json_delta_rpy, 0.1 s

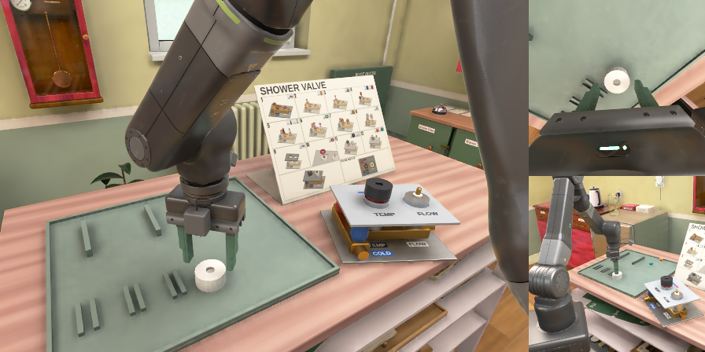R 372 343 59, 0 0 -100, -19 -98 0, 64. Base. Camera -36 252 418, 89 1 -45, 3 -100 3

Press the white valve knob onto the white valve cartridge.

{"arm": {"position": {"x": 0.5, "y": -0.5, "z": -9.2}}}
